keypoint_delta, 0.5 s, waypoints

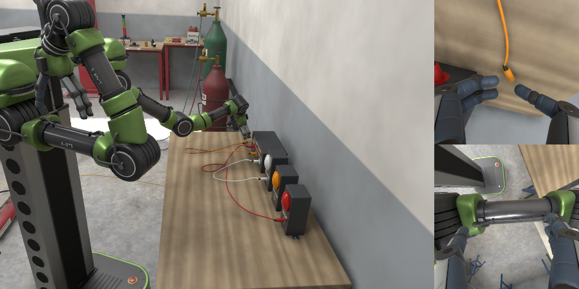R -382 304 789, 0 100 0, 95 0 -32, 126, tips 0 -75 146, 12 74 147, -12 74 147. L 195 774 1667, 31 95 -2, -23 9 97, 23, tips 0 21 129, 12 -20 131, -12 -20 131. Base. Camera 1614, 2 44 90, 100 -5 0

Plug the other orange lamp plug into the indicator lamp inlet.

R500500500 L504526483477500527517499537t500501500i500499500m500500500 B500500500
